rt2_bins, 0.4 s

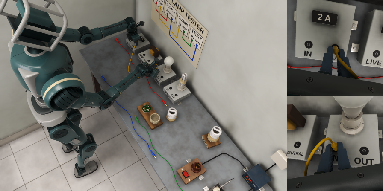R 662 -58 60, 69 22 -69, 30 -95 -1, 11. L 663 205 68, 22 0 -97, -7 -100 -2, 11. Base. Camera -22 -923 1459, 31 44 -84, 85 -52 4

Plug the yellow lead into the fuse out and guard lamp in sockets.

0 128 128 127 127 129 128 255 129 128 130 128 128 128 255 128 128 128
